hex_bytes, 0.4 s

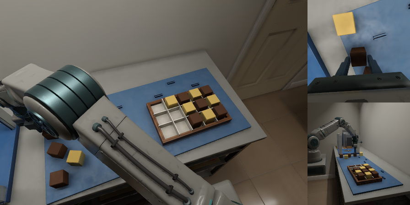R -405 627 313, 1 100 1, 99 -1 16, 48. Base. Camera 696, 1 82 57, 100 -1 0

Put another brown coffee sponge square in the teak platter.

7FE8008897FC7FE8039B7800800800
